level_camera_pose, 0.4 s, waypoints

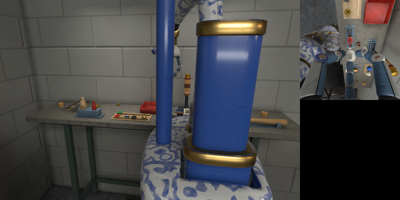R 106 163 1047, -1 100 1, 66 0 75, 28, tips 0 -22 146, 20 12 146, -18 10 146. Base. Camera 431, 0 28 96, 100 1 0
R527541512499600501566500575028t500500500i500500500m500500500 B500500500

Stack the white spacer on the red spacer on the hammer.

R527546512498600502566500575014t500503499i496497498m504498498
